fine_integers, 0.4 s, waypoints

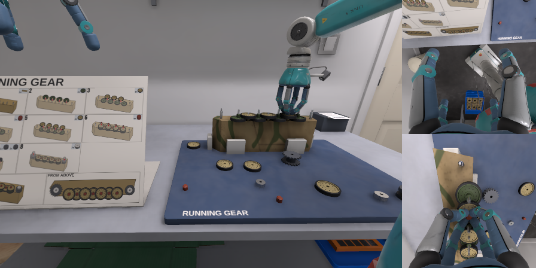R 334 -622 959, 0 0 -100, -5 100 0, 6, tips 0 -10 122, 9 0 123, 0 10 123, -10 0 123. L 414 -51 1113, 0 0 -100, 0 -100 0, 126, tips 0 73 123, 73 0 123, 0 -73 123, -73 0 123. Base. Head -43 21. Camera 144 -62 1078, 68 -64 -36, -68 -73 0
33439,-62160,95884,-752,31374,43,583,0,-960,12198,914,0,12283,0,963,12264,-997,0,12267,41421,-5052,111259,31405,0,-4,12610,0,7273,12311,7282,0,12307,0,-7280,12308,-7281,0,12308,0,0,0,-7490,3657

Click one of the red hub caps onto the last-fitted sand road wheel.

33493,-62307,95750,-751,31362,10,0,0,405,11342,-1210,-100,10903,0,-1136,10866,1206,-100,10868,41523,-5163,111208,31416,1,-12,12610,0,7273,12311,7282,0,12307,0,-7281,12308,-7281,0,12308,-10,-4,0,-7487,3657
